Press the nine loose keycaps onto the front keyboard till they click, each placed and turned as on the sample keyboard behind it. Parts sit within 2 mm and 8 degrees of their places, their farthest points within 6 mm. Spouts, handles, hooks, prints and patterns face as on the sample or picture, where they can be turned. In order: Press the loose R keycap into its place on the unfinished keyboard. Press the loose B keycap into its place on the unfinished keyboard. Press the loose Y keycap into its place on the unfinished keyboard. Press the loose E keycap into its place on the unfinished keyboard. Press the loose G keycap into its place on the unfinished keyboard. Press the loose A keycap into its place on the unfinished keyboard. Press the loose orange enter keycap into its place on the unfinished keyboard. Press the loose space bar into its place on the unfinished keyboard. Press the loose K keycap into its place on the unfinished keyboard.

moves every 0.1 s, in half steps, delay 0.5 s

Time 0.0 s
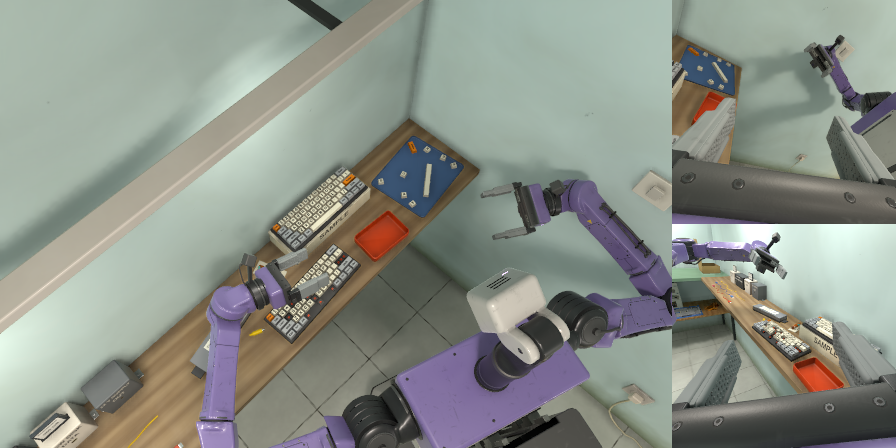C563 R585776393402507481480475595094e689797341 L483774363586514549550459424094e442771252

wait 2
R502504498498500502500e504494492
R506508496494502506500e507486482
R510514496490504510500e511476472
R514518497486506511500e516466465
R516520499484506511500e515460467
R514520501486508511500e515454469
R512516503488508509500e511462474
R508512502492506506500e509470482
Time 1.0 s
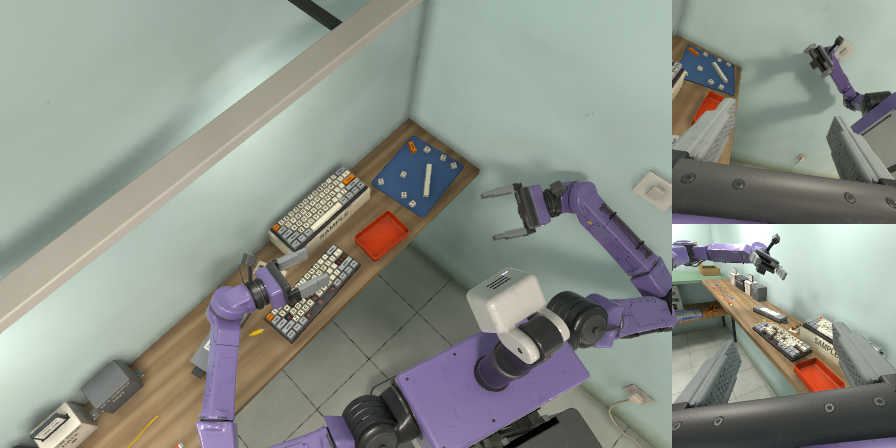C563 R585776393402505482481476595094e690797340 L483774363586514549550459424094e442771252

Re504484492
hold
hold
hold
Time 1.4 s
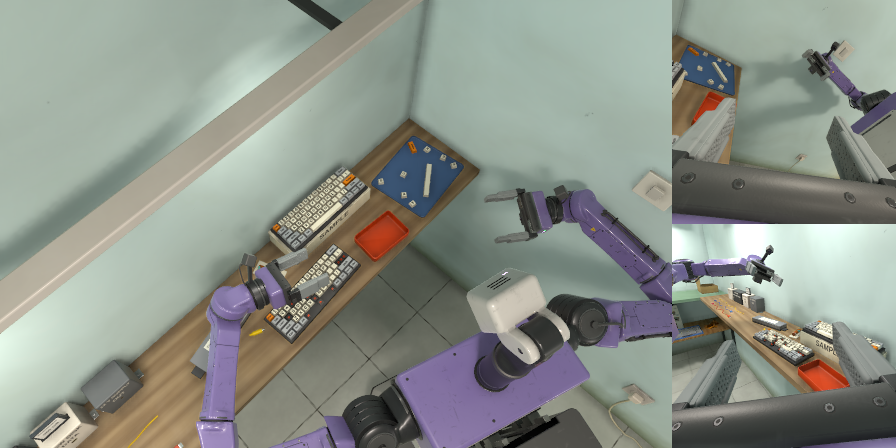C563 R588780392401497486486483598094e692791334 L483774363586514549550459424094e442771252

B500500503
B502500511
B504500524
L498500500 B506500538
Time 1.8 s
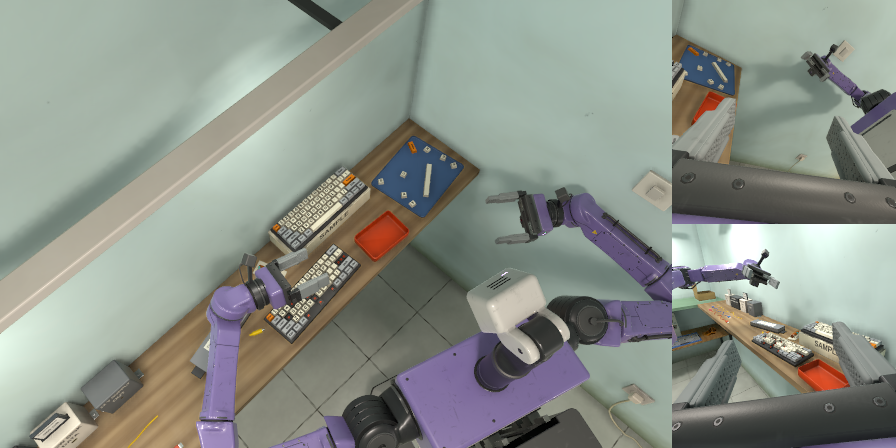C563 R589781393401495488488486598094e693787332 L483774363586514549550459424094e442771252

R496500502 B507500550
R496500500 L496500498 B509500559
B510501567
L498500498 B511501574
R498500500 B511501578
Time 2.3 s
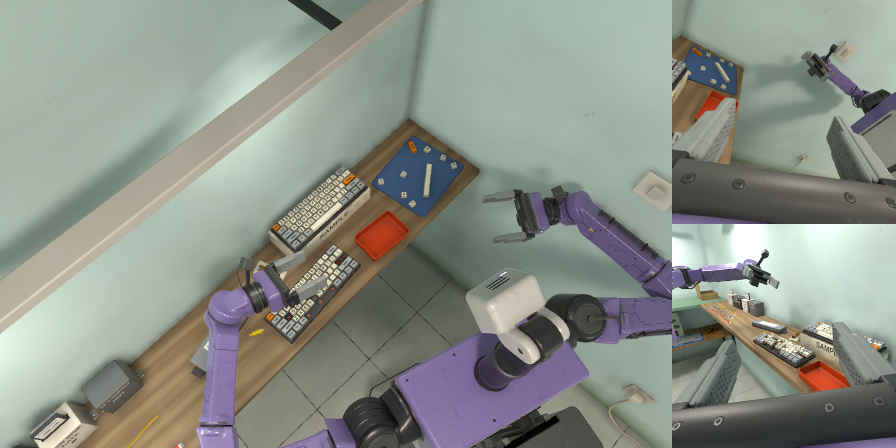C563 R586781394401495485486486598094e691787336 L481774361585514552552459425094e442771249

B512501579
B512501579
B512501577
B511501573
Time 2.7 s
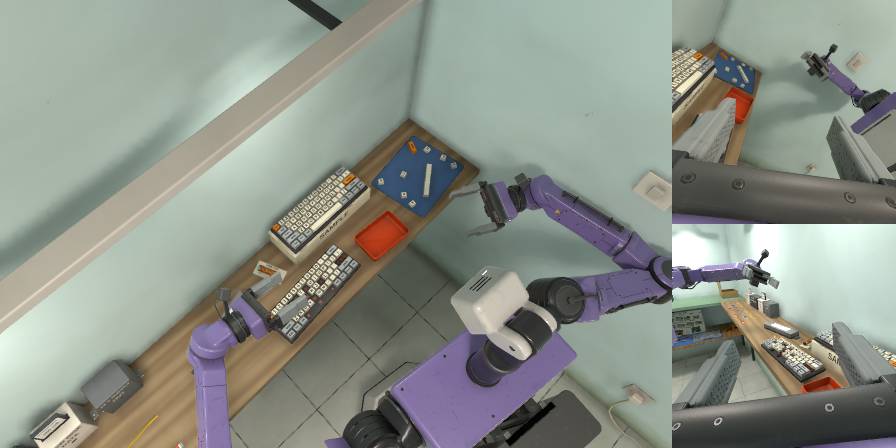C563 R566781397405495469470486594094e680787358 L468774348575514565564459435094e449771231

B510501566
B508501557
B507501547
B506500535
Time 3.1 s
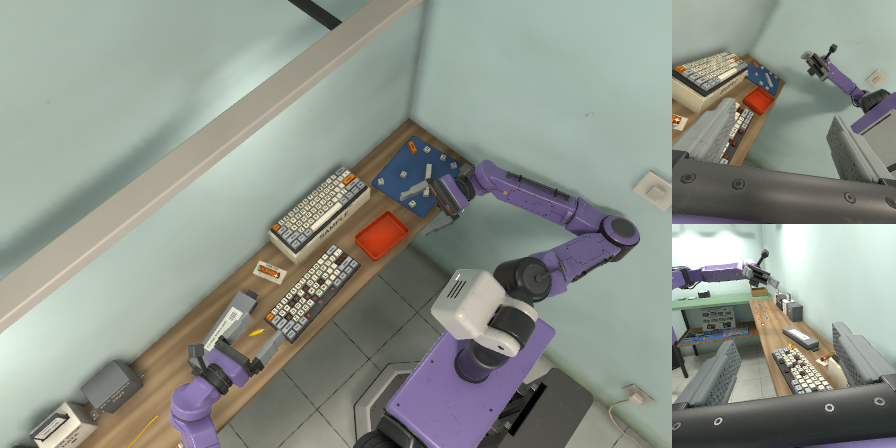C563 R538781397415495448449486585094e658787385 L454774326558514580577459451094e462771208

R502500502 L502500502 B504500523
R502500502 B501500510
R504500502 L502500504
hold
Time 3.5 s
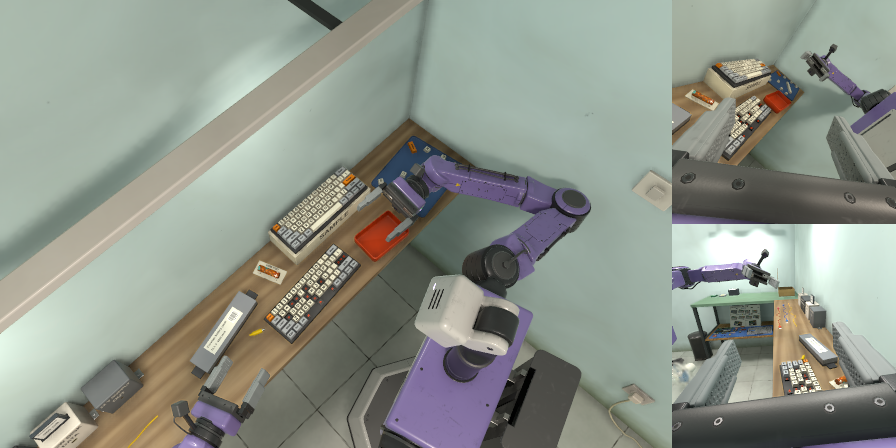C563 R515781391427495432433486573094e635787403 L446774305542514590585459467094e477771191

hold
hold
hold
hold
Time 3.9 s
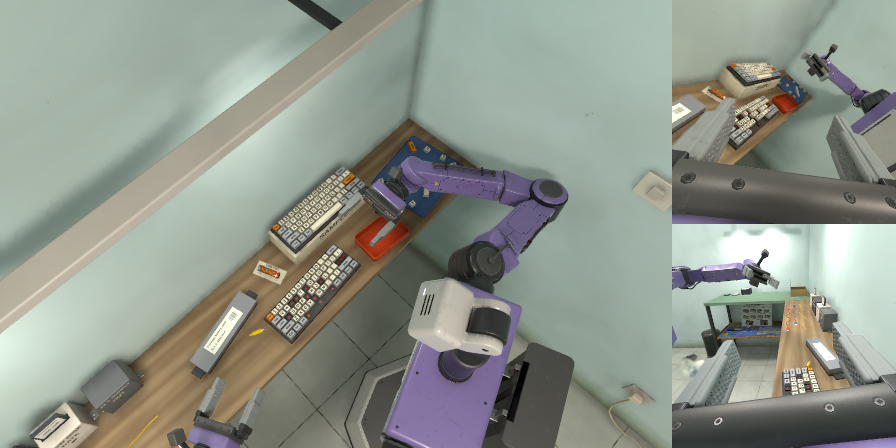C563 R506781388432495427428486568094e625787408 L444774297535514593587459474094e484771186

hold
R500496500 L500496500
R500486500e500486500 L500486500e500486500
R500470500e500470500 L500470500e500470500
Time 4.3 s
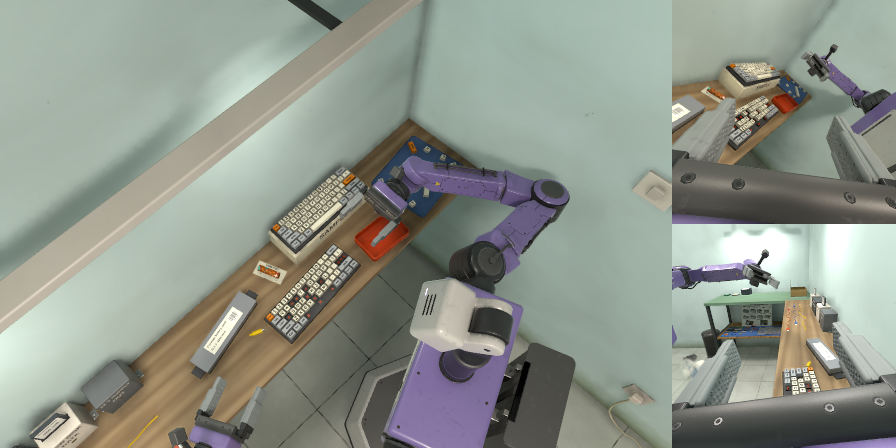C563 R507781388432495427428486568094e626787408 L445774298535514593587459473094e483771186

R500452500e500454500 L500452500e500454500
R502436500e500448500 L502438500e500446500
R500434500e500444500 L500434500e500444500
R500440500e500444500 L500440500e500444500
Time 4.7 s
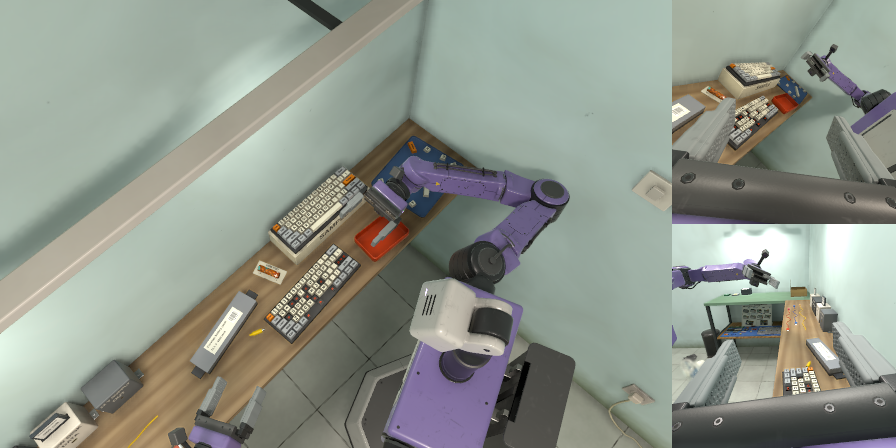C563 R507781388432495427428486568094e626787408 L445774298535514593587459473094e483771186

R500444500e500444500 L500444500e500444500
R500446500e500444500 L500446500e500444500
R500446500e500444500 L500446500e500444500
R500452500e500446500 L500452500e500446500
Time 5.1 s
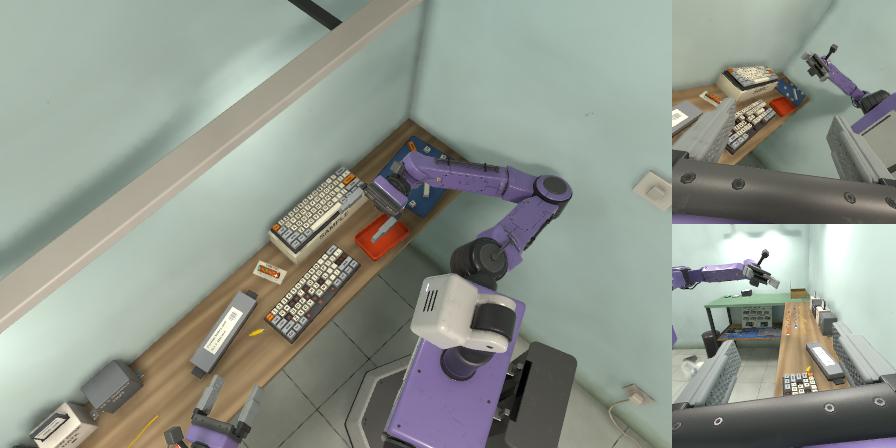C563 R507774388432495427428486568094e626781408 L445767298535514593587459473094e483764186

R500464500e500452500 L500462500e500452500
hold
hold
hold
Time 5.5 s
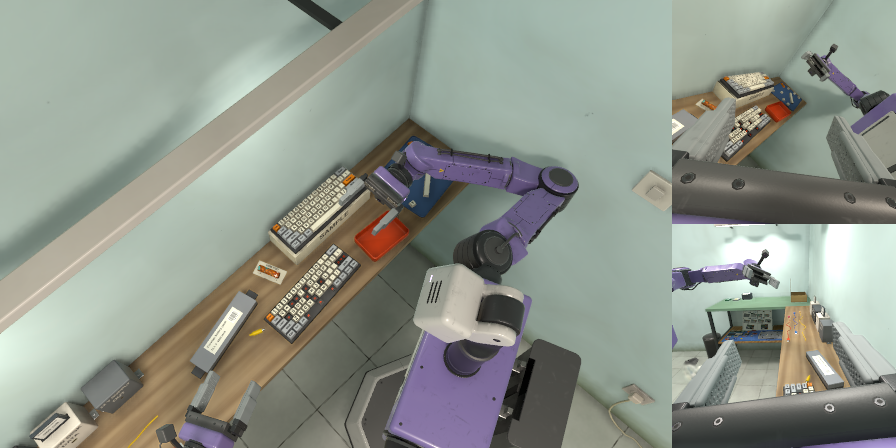C563 R507764388432495427428486568094e626771408 L445757298535514593587459473094e483755186

hold
R500498500
R498496506498504500500
R489494518494510502500
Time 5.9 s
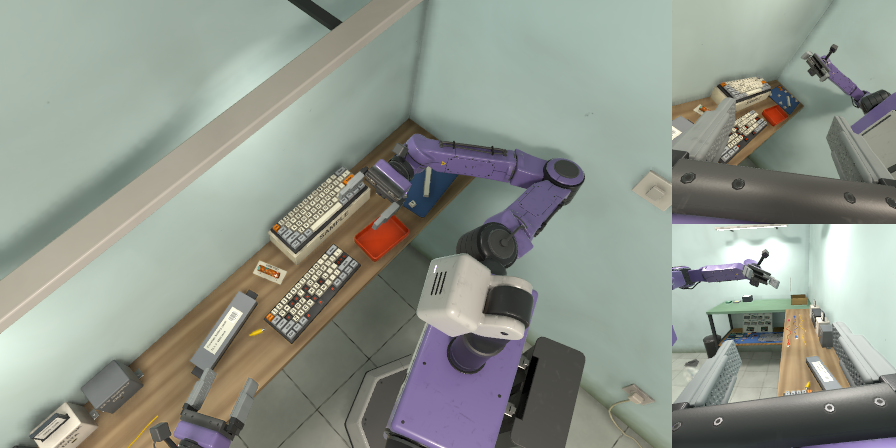C563 R507757388432495427428486568094e626763408 L445750298535514593587459473094e483747186

R480492535490522502500e504496494
R472490557486534501500e506492492
R465492581480546501500e512488489
R461500606478558499500e515488487
R464512633476568495500e517486485
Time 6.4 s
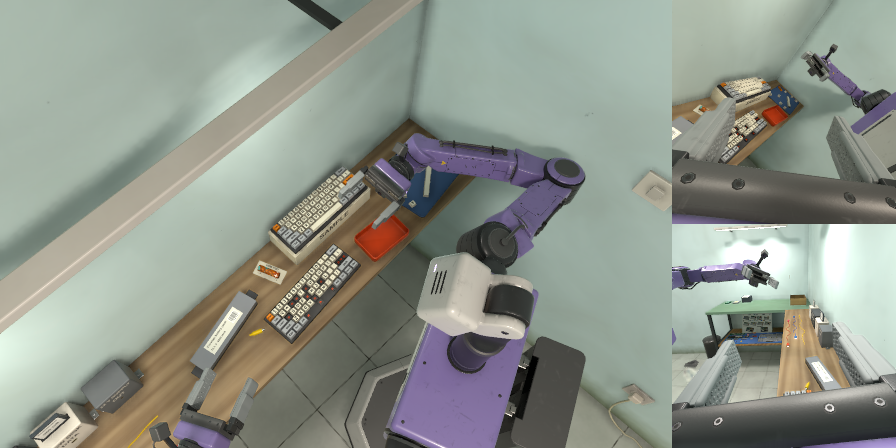C563 R507757388431495428429486569094e626763408 L445750298535514593587459473094e483747186

R473532657477578487500e519486481
R491554676477586479500e519484479
R512580687477590471500e523478477
R538604690478592461500
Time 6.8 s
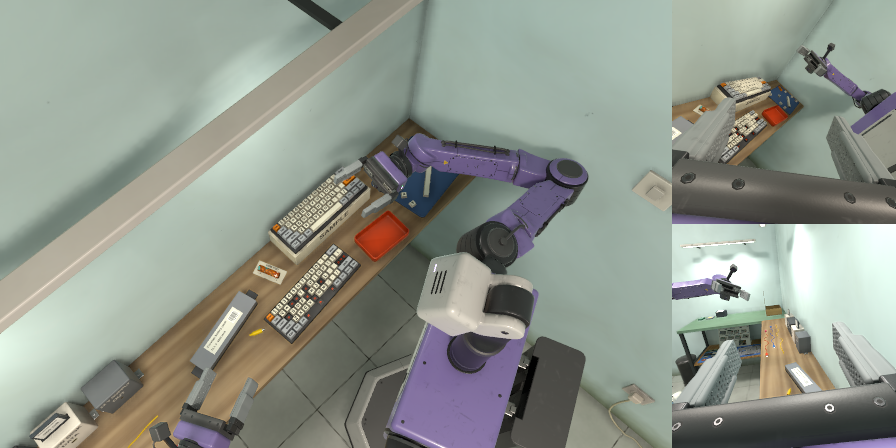C563 R502755398418488443444492582094e627762407 L445750298535514593587459473094e483747186

R566624679478590451500
R593638662476586443500
R616644639477578439500e517472479
R631642610475570437500e515472481
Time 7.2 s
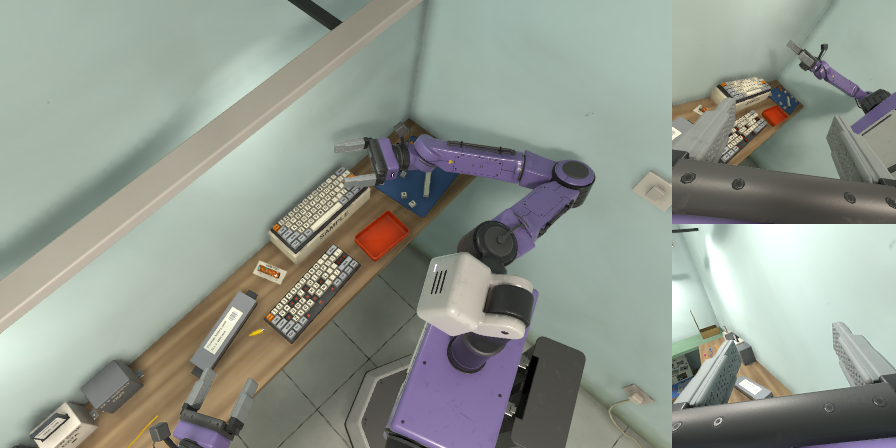C563 R497761424402490485485507599094e630760404 L445750298535514593587459473094e483746186

R639636580475560437500e515476481
R638622552473550439500e513478483
R627604531474540445500e509478488
R609582515476532453500e506484490
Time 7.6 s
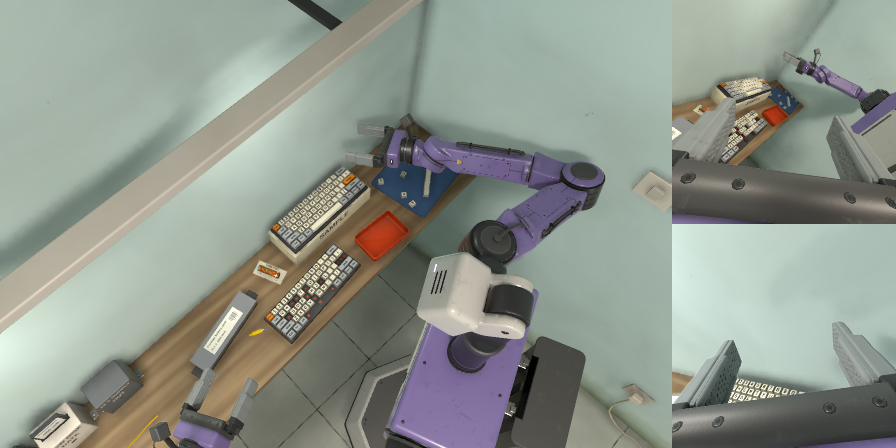C563 R508781453408518534537516591094e633756401 L445750298535514593587459473094e483746186

R588562504480524463500
R560540501485516475500
R534522497
R514510499496504494500
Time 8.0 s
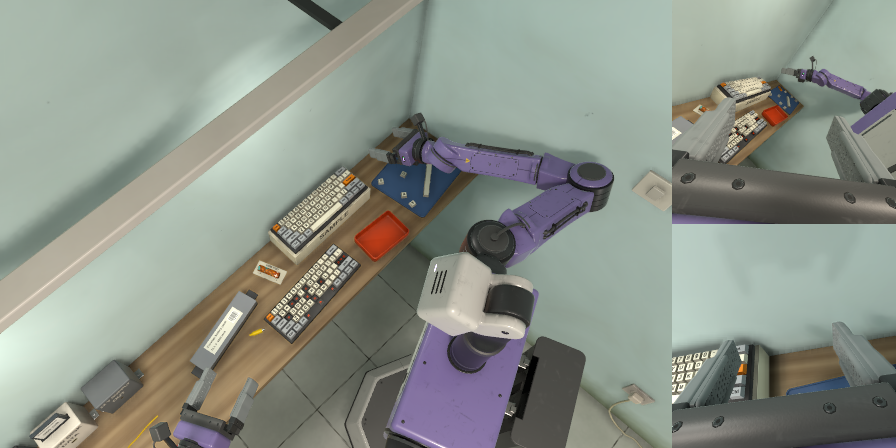C563 R530803467436553556570509571094e635752398 L445750298535514593587459473094e483747186

hold
hold
hold
R508494502500504500500
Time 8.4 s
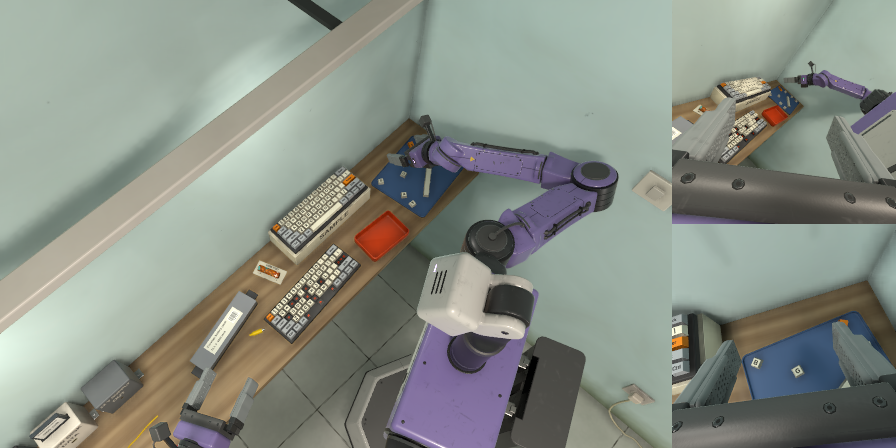C563 R544813468456570557579501561094e636749396 L445750298535514593587459473094e483747186

R518488503502510500500
R540484508502520500500
R560484511502530500491
R583486516502538502500
R597490518502542502482
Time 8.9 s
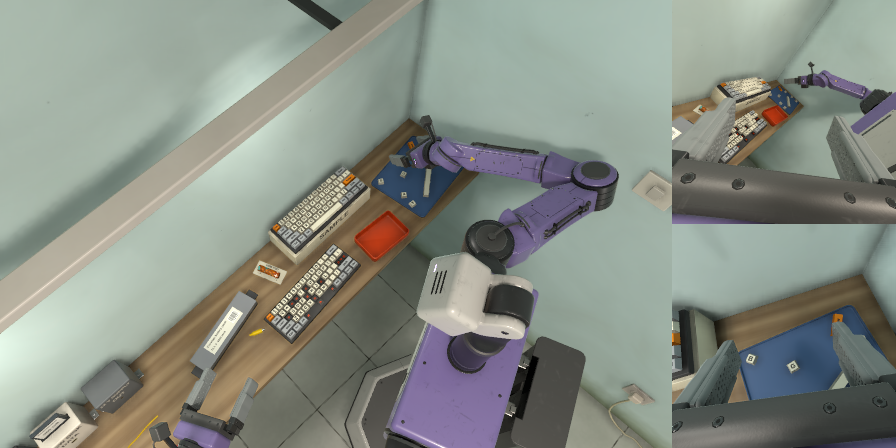C563 R545814468458571556580500560094e636748396 L445750298535514593587459473094e483747186

R613500521504542502500
R621510521504540500492
R619536521504534500500e516490459
R607562519502526500491e505478484
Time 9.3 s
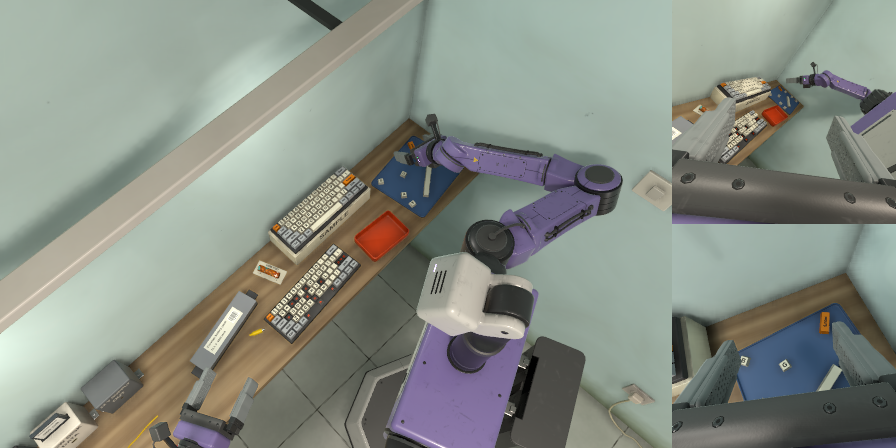C563 R550812469463571561585500552094e638748393 L445750298535514593587459473094e483747186

R581584515502518500500e500480506
R558594510500510500491e495498520
R532582505500506500500e493504528
R516560503e491500528
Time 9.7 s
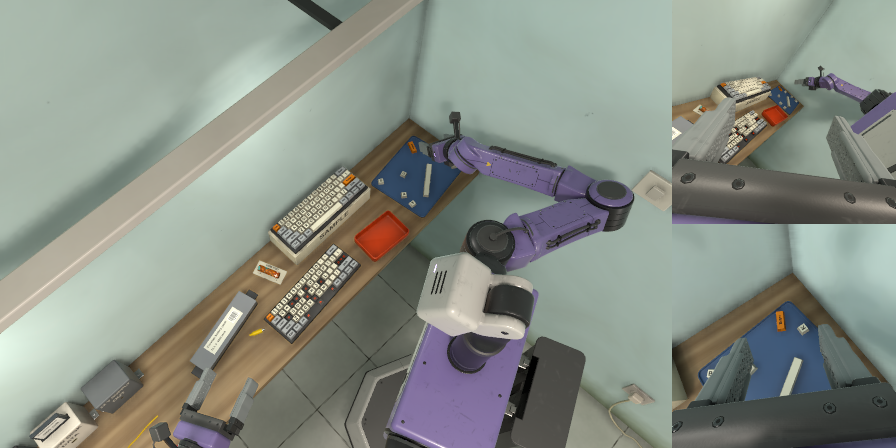C563 R568811472478569569595500530068e642750383 L445750298535514593587459473094e483747186

R506532500e493496520
hold
hold
hold
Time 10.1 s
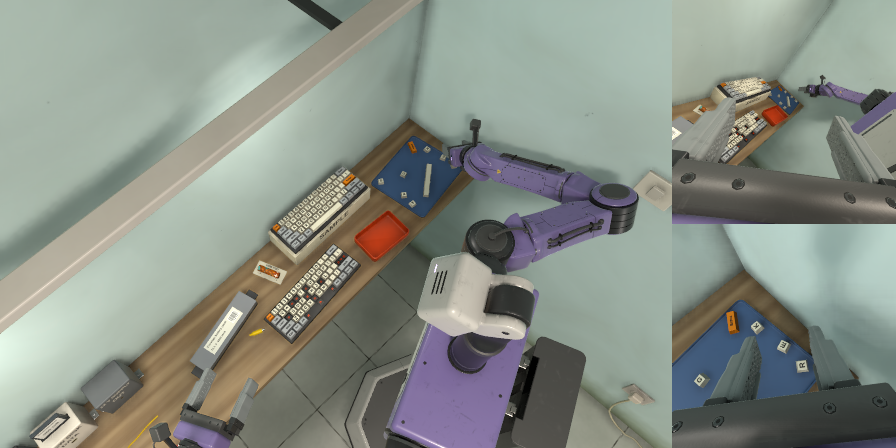C563 R583823475487568572598500518050e643748382 L445750298535514593587459473094e483746186

hold
R500514498
R502530498500500500480
R502542498
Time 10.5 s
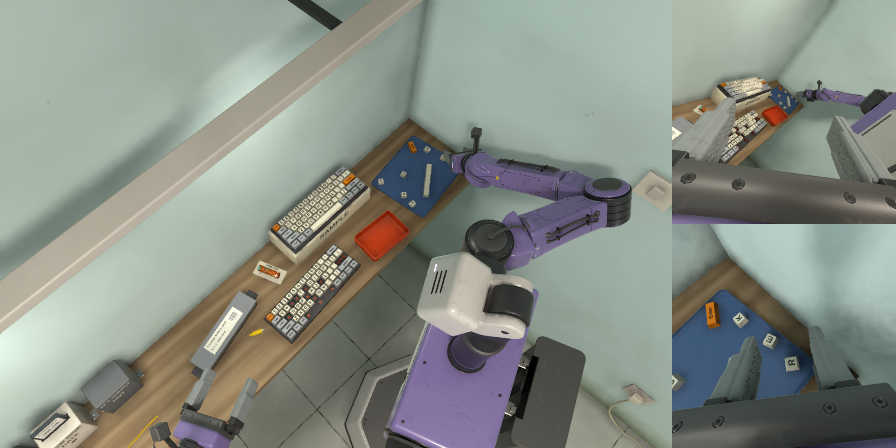C563 R585831476487568572599500517050e641748386 L445750298535514593587459473094e483747186

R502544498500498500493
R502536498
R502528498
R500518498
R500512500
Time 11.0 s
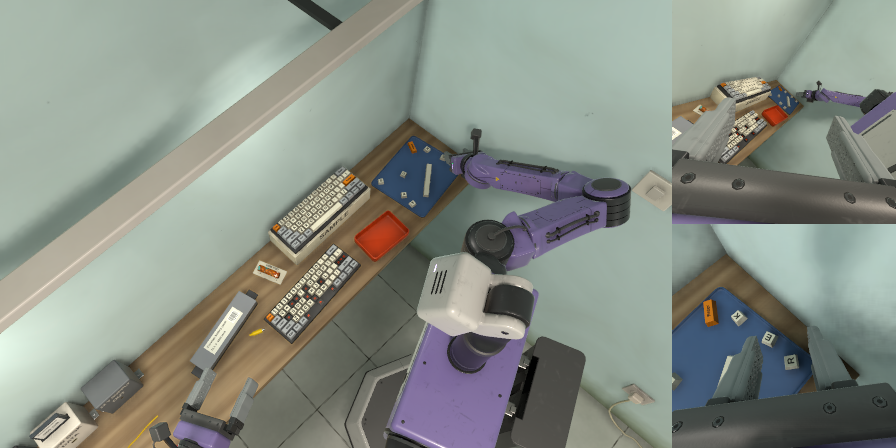C563 R585833475487568572599500517032e641749386 L445750298535514593587459473094e483747186

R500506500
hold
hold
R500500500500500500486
